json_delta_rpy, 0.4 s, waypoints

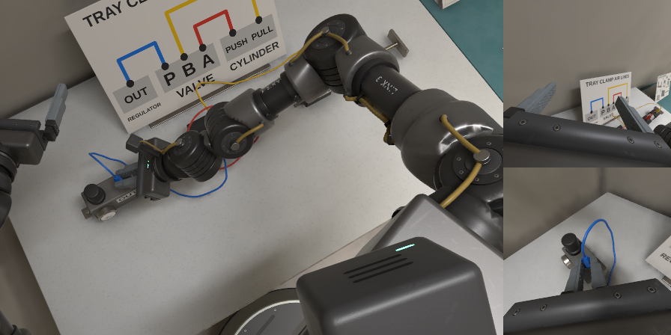R 577 -41 91, 59 52 -62, 67 -75 0, 13. L 667 -16 397, 59 -76 -27, -79 -61 -1, 110. Camera 154 34 1119, 22 -25 -94, -75 -66 0

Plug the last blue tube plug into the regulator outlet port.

{"right": {"position": {"x": -0.7, "y": -1.1, "z": -3.1}, "rotation": {"roll": -0.3, "pitch": -0.1, "yaw": -0.3}, "grip": 0.26}, "left": {"position": {"x": 0.0, "y": -0.5, "z": 0.0}}}
